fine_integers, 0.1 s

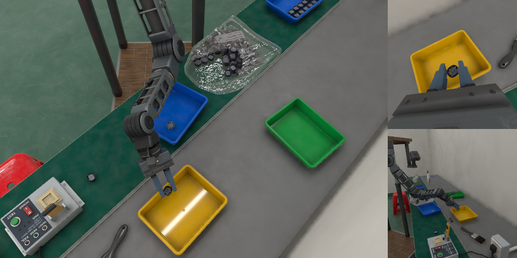R 960 132 114, 65 34 -68, 46 -89 0, 29. Camera 1264 204 1052, -48 1 -88, 2 100 0
96049,13167,11426,-26400,-6390,-11570,2924

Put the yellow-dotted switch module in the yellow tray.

98615,17624,10672,-25837,-7393,-11372,91
